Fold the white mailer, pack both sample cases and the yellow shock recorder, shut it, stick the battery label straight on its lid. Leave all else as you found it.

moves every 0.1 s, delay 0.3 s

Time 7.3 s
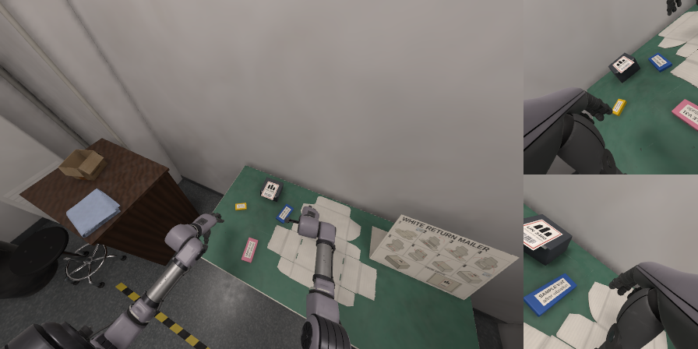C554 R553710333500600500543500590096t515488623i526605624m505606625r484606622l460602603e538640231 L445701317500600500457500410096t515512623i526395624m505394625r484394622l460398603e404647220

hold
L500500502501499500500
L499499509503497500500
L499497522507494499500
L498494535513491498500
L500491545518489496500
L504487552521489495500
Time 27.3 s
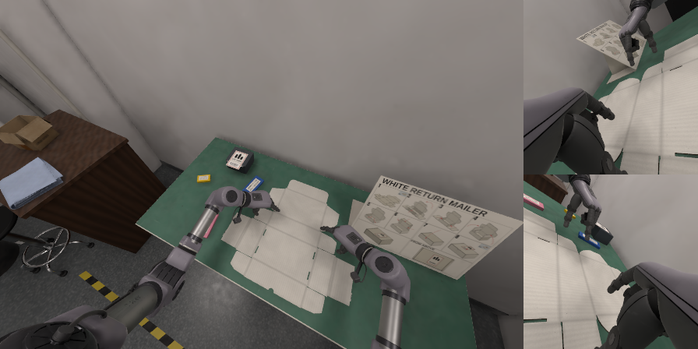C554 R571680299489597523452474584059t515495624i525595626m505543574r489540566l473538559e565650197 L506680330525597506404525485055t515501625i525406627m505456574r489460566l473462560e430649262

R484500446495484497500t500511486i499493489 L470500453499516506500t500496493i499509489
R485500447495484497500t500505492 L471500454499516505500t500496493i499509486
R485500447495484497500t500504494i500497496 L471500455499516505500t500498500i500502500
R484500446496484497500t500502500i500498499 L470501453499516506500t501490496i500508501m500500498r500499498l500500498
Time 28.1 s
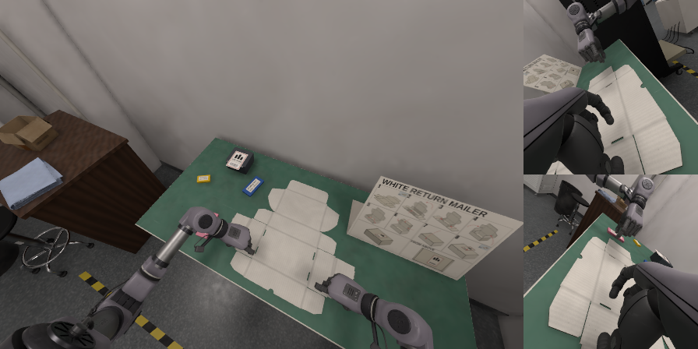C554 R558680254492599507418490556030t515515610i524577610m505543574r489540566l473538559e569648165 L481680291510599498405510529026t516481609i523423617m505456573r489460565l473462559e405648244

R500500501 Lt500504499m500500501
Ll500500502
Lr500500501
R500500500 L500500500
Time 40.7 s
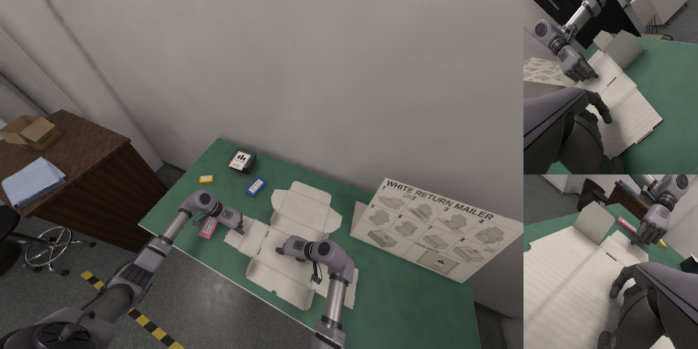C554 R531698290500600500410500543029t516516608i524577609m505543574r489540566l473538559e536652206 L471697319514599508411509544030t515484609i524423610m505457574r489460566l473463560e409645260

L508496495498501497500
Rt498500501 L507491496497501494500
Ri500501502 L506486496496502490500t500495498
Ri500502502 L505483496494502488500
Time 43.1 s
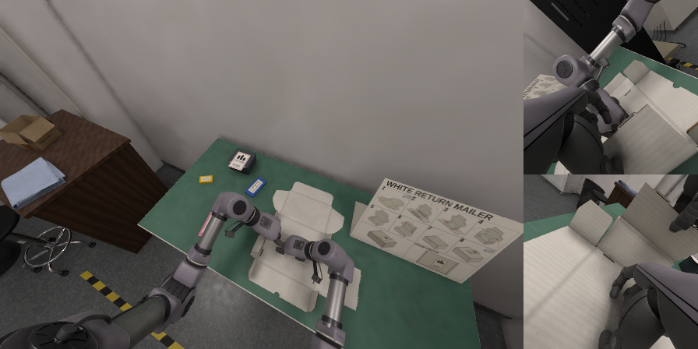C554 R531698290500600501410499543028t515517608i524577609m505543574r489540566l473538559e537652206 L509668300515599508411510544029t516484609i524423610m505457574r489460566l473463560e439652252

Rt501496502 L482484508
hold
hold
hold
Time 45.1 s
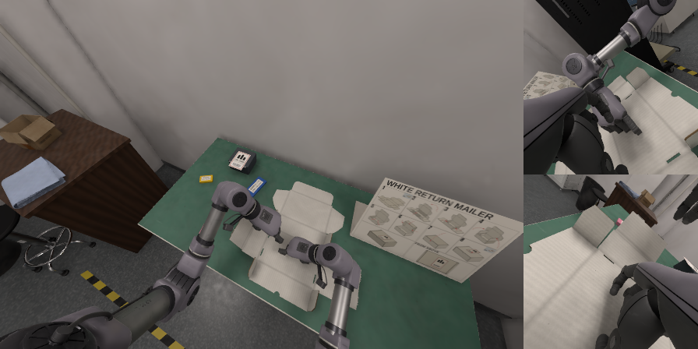C554 R535694288502600507410499543036t516513609i524583612m505543574r489540566l473538559e538653202 L509659300506600505410504543042t515493620i524415621m505457574r489460566l473463560e444651258

R539487481502500501500i500499500 L510523495t500508499i501489499
R545488478501500502500 L506525497t500506499
R547491478 L505526497
R548496478500499502500 L505526497
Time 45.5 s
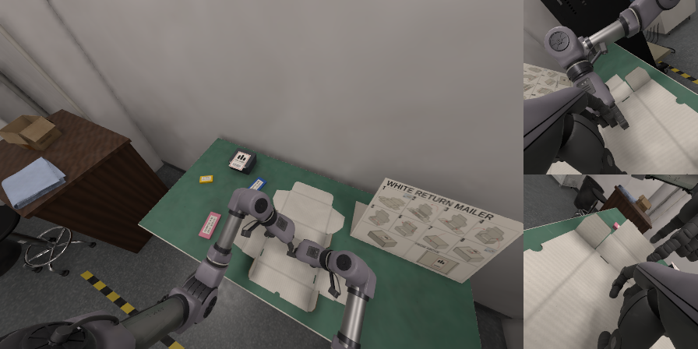C554 R543687285502599514410496542030t516516608i524578610m505543574r489540566l473538559e545654196 L518666295498600501410498543063t515507625i525401626m505457574r489460566l473463560e456651252

R548504478 L505525498
R546512478501500501500 L504523499
R545518478 L503523498
R546520477 L503523497
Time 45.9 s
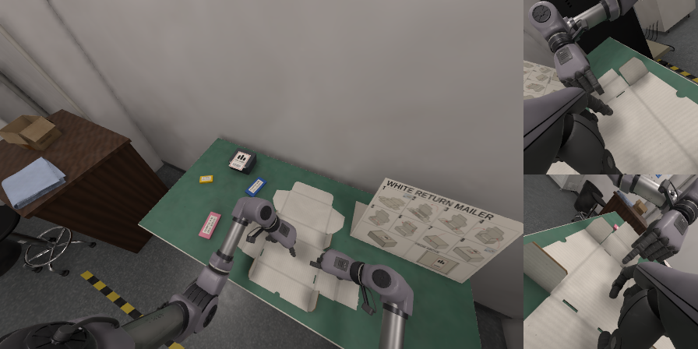C554 R563683275500599515409493542029t516516608i524577610m505543574r489540566l473538559e565651187 L521677294498600501410498543070t515512623i526397625m505457574r489460566l473463560e456652247

R541518481500500500500 L504522498
R529516487 L504519499
R516515493 L503517499
R505513497 L502514499
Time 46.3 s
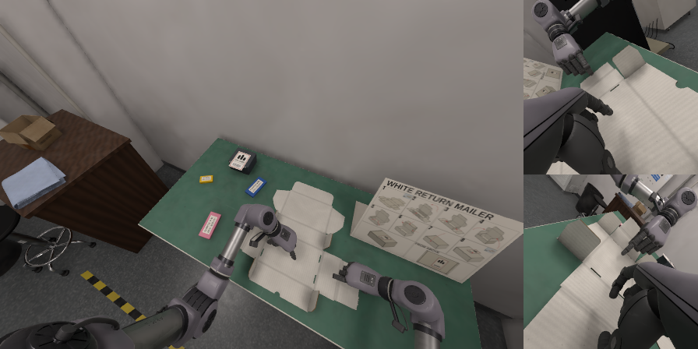C554 R582689266498599516409492542029t515516608i524577610m505543574r489540566l473538559e579645179 L522686293498600501410498543071t515512623i526397625m505457574r489460566l473463560e456652245

R499512500 L502513499
R497511502 L502512499
R495508502 L501512499
R493504502 L500512498
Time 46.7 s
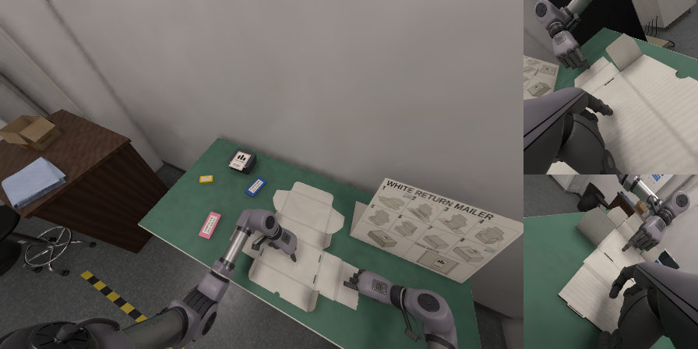C554 R591695262498599516410491542029t515516608i524577610m505543574r489540566l473538559e582643177 L524694293498600501410498543071t515512623i526397625m505457574r489460566l473463560e456652244

R491502503500500500500 L500512498i500498499
R490500503500500501500 L499512498501499503500
R491496502501499504500 Lt500498501i500496499
R492491502503499507500t500503500 L498512499t500496501i501494498
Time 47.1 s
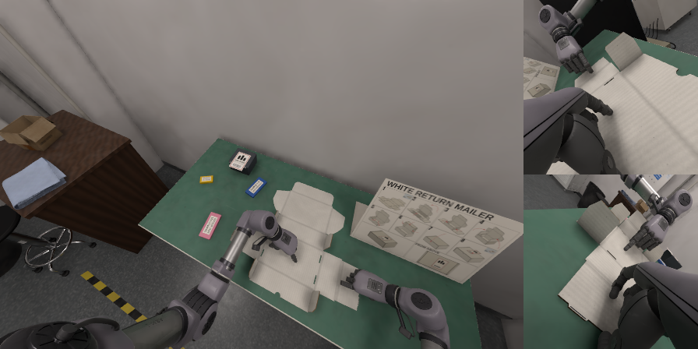C554 R589698263498599517409491542029t515516608i524576609m505543574r489540566l473538559e580645178 L525695293501600500410501544072t515514623i526397625m505457574r489460566l473463560e456652244

R493486502505499509500t500505499 Li501493498
R493483502505498511500t500508497 Lt500496502
R491483503506498513500t500509496 Lt500496502i501494498
R489482504507497515500t500510495 Lt500495502i501493498
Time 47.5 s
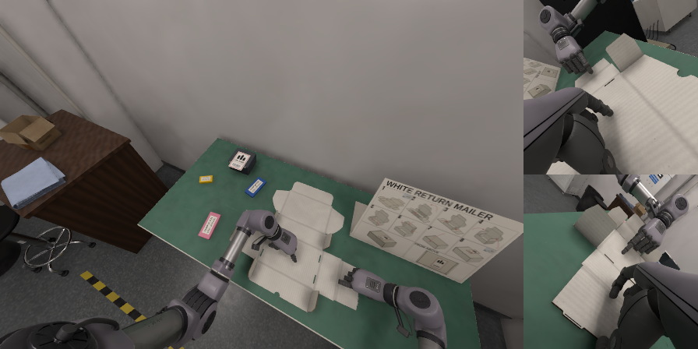C554 R587696264494598518410487541034t516511611i524577610m505543574r489540566l473538559e580645179 L525695293501600499410502544072t515515622i526398626m505457574r489460566l473463560e456652245

R485484505507497516500t499511495 Li501492497
R481487507508497517500t500511495 Lt500493502
R476489508507498515500 Lt499492503i501492497
R472493510504499509500 Lt499491503
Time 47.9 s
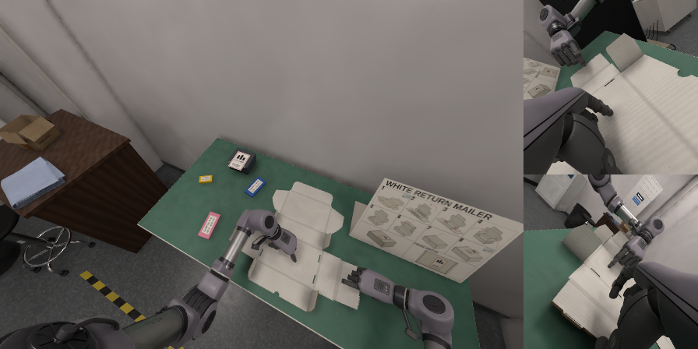C554 R586688264478594525412470537034t516511610i524577610m505543574r489540566l473538559e581644179 L525695293501600499410502544072t515515622i526398626m505457574r489460566l473463560e455652245

R473489510500500502500t501500500 Lt499491503
R480478509497501494500t500498501 Lt499493502
R477475511494501488500t500497502 Li500498499
R471475513493502486500t499497502 Li500498500
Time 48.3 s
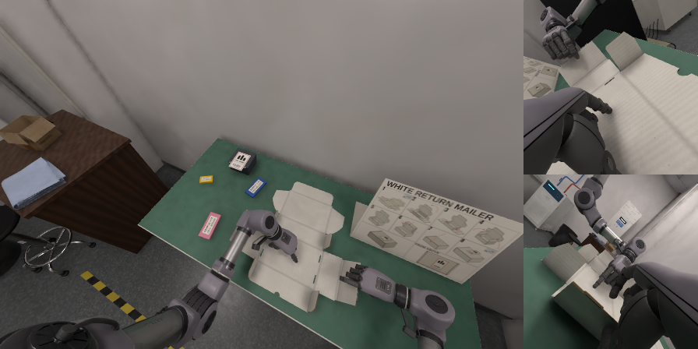C554 R578682268462587532418452532023t516522605i524577610m505543574r489540566l473538559e579645181 L524695293500600500410500544073t515513623i526392623m505457574r489460566l473463560e456652244

R469479515493502486500 Li500499500
R466484516494502487500t499498501
R467490516495502488500 Li500501500
R467495515495502490500t499498500
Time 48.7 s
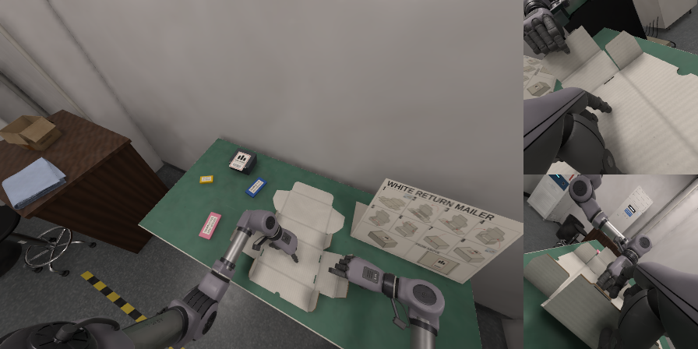C554 R568673272476593526413467536026t516519607i524577610m505543574r489540566l473538559e575647182 L524695293499600500410499543073t515512623i526392623m505457574r489460566l473463560e456652244

R476499510496501493500 Li500502501
R489500504
R502492498499500499500 Li500503502
R510478494499500499500 Li500504501
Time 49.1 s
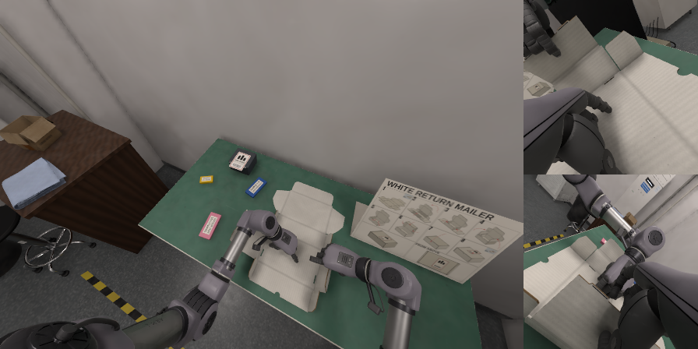C554 R554669279494598519410487541029t515516608i524577610m505543574r489540566l473538559e562651193 L524695293500600500410500543073t515513623i526392623m505457574r489460566l473463560e456652244

R518470491 Lt500493502
R525470487t501501500 Li500504502
R522479488 Li499505502
R512490493 Li499506502
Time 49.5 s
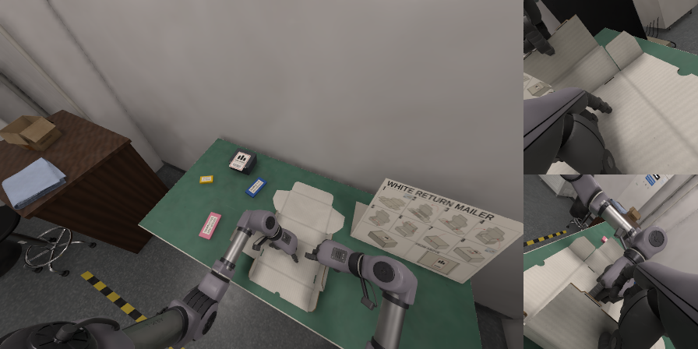C554 R553664280497599516410491542030t515515608i524577610m505543574r489540566l473538559e561651196 L524695293500600500410500543073t515513623i526392623m505457574r489460566l473463560e456652244

R502499498500500500500
hold
Lt500491503i499506502
Li499508502
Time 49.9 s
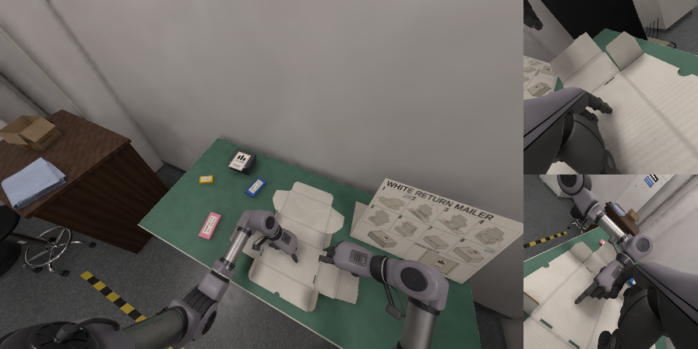C554 R561655276498599516409491542029t516516608i524577610m505543574r489540566l473538559e572648195 L525695293500600500410500543073t515514623i526393624m505457574r489460566l473463560e456652244

Li499509503
R501501497 Li499511503
Li499512503
Li498513503
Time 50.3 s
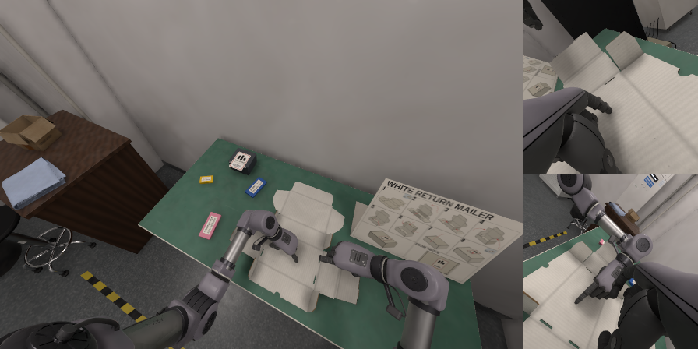C554 R561655276498599517409491542029t516516608i524577610m505543574r489540566l473538559e572648195 L525695293500600500410500543073t515513623i526393624m505457574r489460566l473463560e456652244

Lt500490503i498514504
Li498515504
Lt500489503
Rt500498503i500503505m500500504 Lt501488503
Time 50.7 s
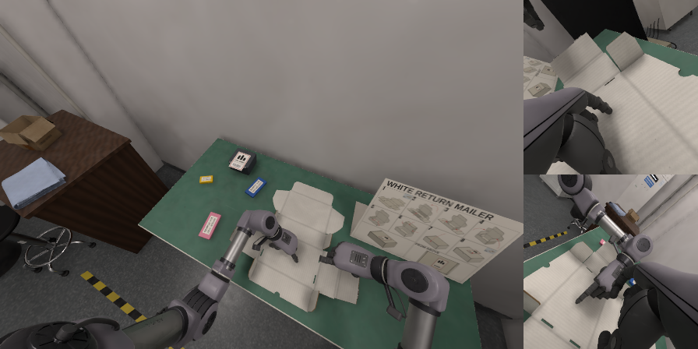C554 R561656276498599517409491542029t516516608i524577610m505543574r489540566l473538559e572648194 L525695293501600500410501543074t515514622i526394624m505457574r489460566l473463560e456652244

Rt499492512i501512513m500502521
Rt499481515i502522514m500522542
Rt500475511i502521509m500555545 Lt501487503
Ri501516502m500554529
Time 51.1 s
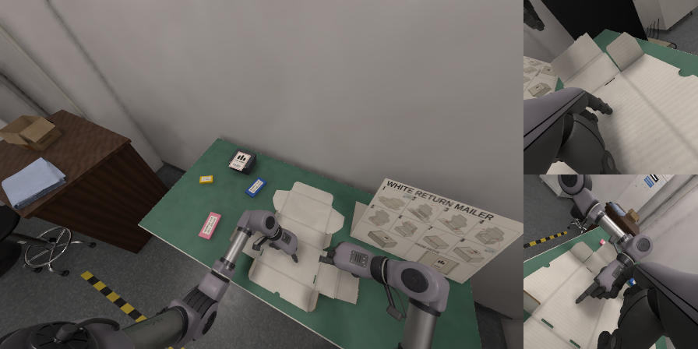C554 R561656276498599517409491542031t516515610i524579613m505543576r489540566l473538559e572648194 L525695293501600500410501543073t515514622i526395624m505457574r489460566l473463560e456652244

Rm500541509
Rt500497499m500519500
Lt501487504
hold
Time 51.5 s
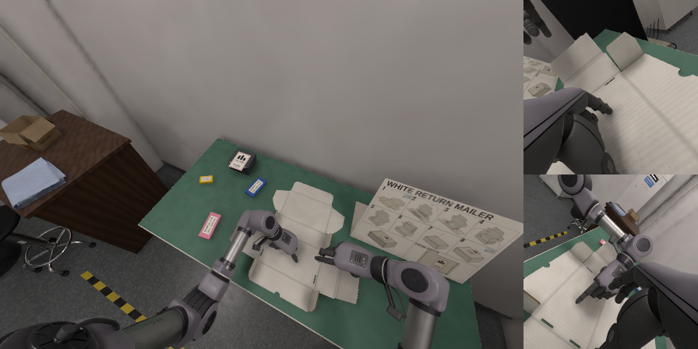C554 R561656276498599517409491542094t515490624i526605625m505594626r489540566l473538559e572648194 L525695293501600500410501543073t515513622i526395624m505457574r489460566l473463560e456652244

R500501498t500505501i500499500m500499500
R494505484497500500500t500509501i500495500m500495500
R487510466494500501500t500512501i499493500m500491500
R482514455493500502500t500511501i499491500m500489500 Lt501487503
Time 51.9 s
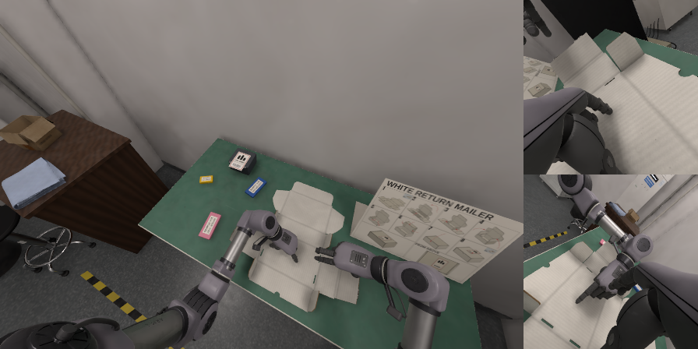C554 R561656276498599517409491542096t515488623i526604625m505606625r489540566l473538559e572648194 L525695293500600500410501543072t515513623i526395625m505457574r489460566l473463560e456652244

R481515454492500502500t500511500i499491500m500489500
R481519462493500501500t500511500i499490500m500489500
R480525471495499501500t500512500i499489500m500489500
R483531483497499501500t500511500i499490500m500489500
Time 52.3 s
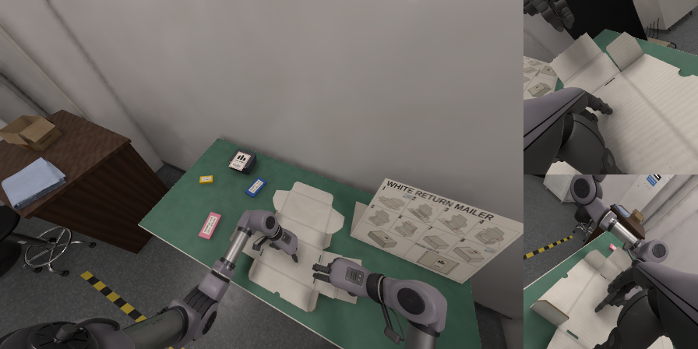C554 R555660262496600509410493542078t515502625i525594626m505596625r489540566l473538559e571649184 L525695293500600500410500543072t515512623i526395625m505457574r489460566l473463560e456652244

R487535493t500511500i499490500m500489500
R493536498t500509500i499489500m500489500
R497532499t500508500i499489500m500489500
R500521499t500502499i500497499m500498499
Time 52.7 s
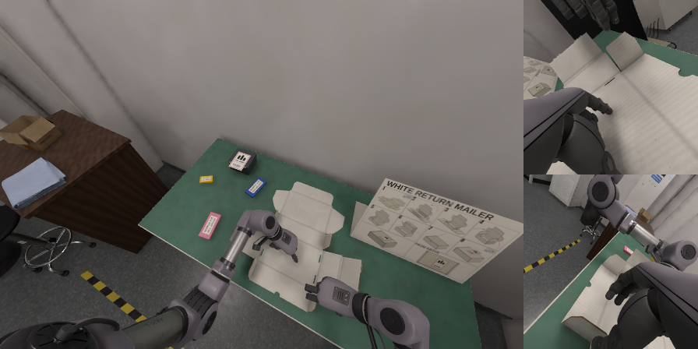C554 R548671251495600502409495542052t515515625i524581626m505582625r489540566l473538559e563651171 L525695293500600500410500543071t515512623i526395624m505457574r489460566l473463560e456652244

Rt500498500i500498500m500499500
R501501499t500501500i500498500m500498500
Rt500503500m500498500
Rt501513498i500494499m500494499r500500498l500500498
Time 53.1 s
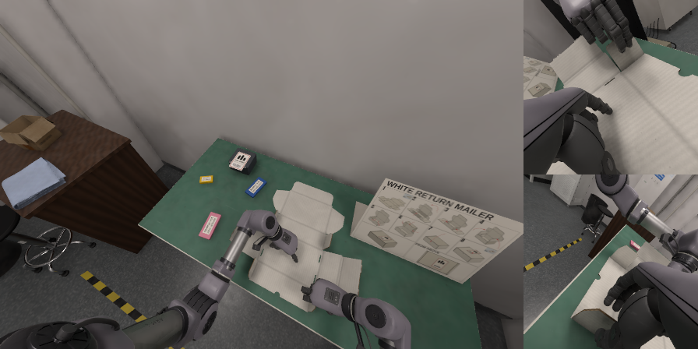C554 R546682251495600502409495542034t515523624i523571625m505573625r489540566l473538559e557652169 L525695293500600500410500543071t515512623i526395624m505457574r489460566l473463560e456652244

Rt500501500i500498500m500499500r500500501l500500501
Rt500502500i500495500m500496500r500500501l500500501 Lt500489503
Rt499501501m500496501r500500501l500500501
Ri500495500 Lt500490502
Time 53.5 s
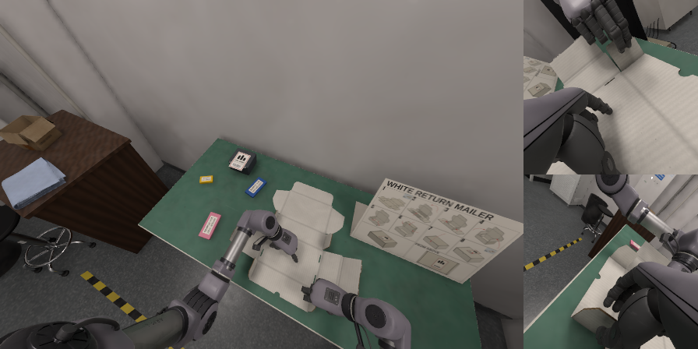C554 R546682252495600502409495542025t516529624i522567625m505569625r489540565l473538558e557652168 L525695293500600500410500543071t515512623i526395625m505457574r489460566l473463560e456652244

Rt500503500i500495500m500496500 Lt500491502
Rt500504500i500495500m500495500
Rt500504500i500495500m500495500 Lt500492502
Rt500504500i499495500m500495500
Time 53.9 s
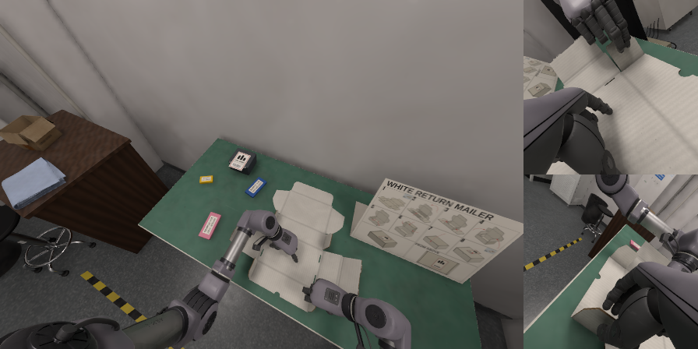C554 R546682252495600502409495542019t515530624i522563625m505565625r489540566l473538560e557652168 L525695293500600500410501543071t515512623i526395625m505457574r489460566l473463560e456652244

Rt500504500i499495500m500495500 Lt500492502
Rt500504500i499494500m500495500
Rt500504500i499494500m500495500 Lt500493502
Rt500505500m500494500
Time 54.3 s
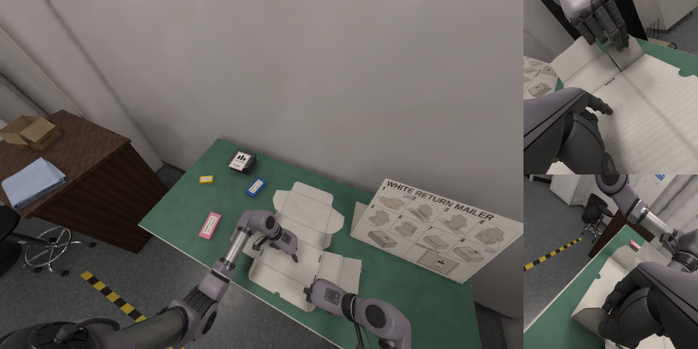C554 R546682252495600502409495542009t515534624i521557626m505559625r489540566l473538559e557652168 L525695293501600500410501543072t515513623i526395625m505457574r489460566l473463560e456652244

Rt500502499i500497499m500499499
Rt501512496i499492497m500496497r500500498l500500499
Rt502521491i499488495m500492495r500500497l500500497 Lt500493501
Rt503526488i499485493m500489494r500500497
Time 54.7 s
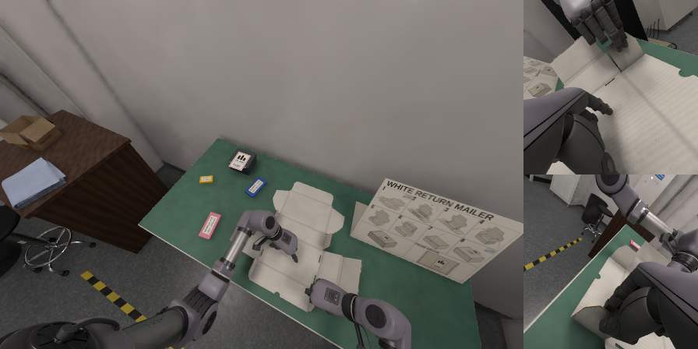C554 R546682252495600502409495542001t515537625i521552626m505553626r489540566l473538559e557652169 L525695293501600499410501543072t515513622i526396625m505457574r489460566l473463560e456652244

Rm500490495r500500497
Ri499484493m500490495r500500497l500500498 Lt500494501
R500500499r500500497l500500498 Lt500495501
R503497506t504524489r500500497l500500498
R506493515r500501497l500500498
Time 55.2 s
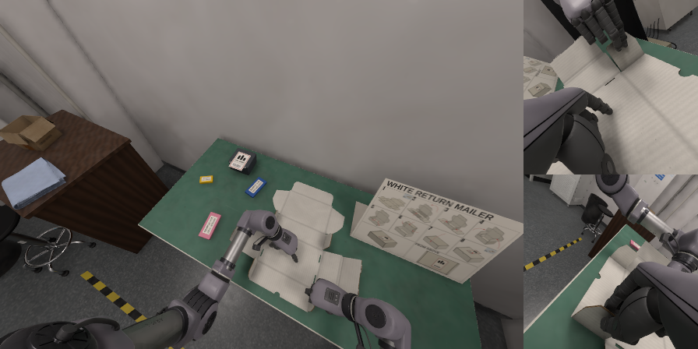C554 R546682252495600502409495542000t515539624i521552626m505552624r489540563l473538557e557652168 L525695293501600500410501543072t515513622i526395625m505457574r489460566l473463560e456652244

R509494522
R511497524m500489494r500501498l500501498
R512502525 Lt501495501
R512507525
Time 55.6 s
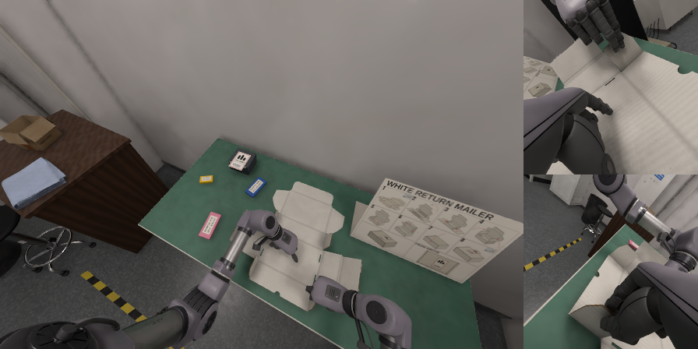C554 R547681254495600502409495542000t515540624i521552626m505552625r489540559l473538554e557653172 L525695293501600500410501543072t515513622i526396625m505457574r489460566l473463560e456652244

R511511523t502523490r500501499l500501499
R510515520
R509519519
R508521516t502523490m500488493r500501499l500501499
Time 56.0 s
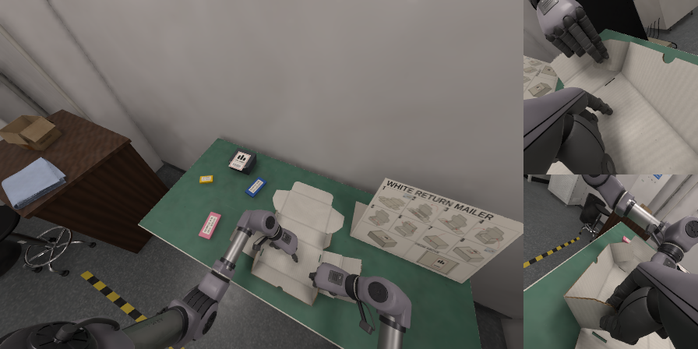C554 R552681264495600502409494542000t516540623i521552626m505552625r488541557l473539552e559653183 L525695293501600500410501543072t515513622i526396625m505457574r489460566l473463560e456652244

R505516510
R502507503
R499497496 Lt501494501
R496489490
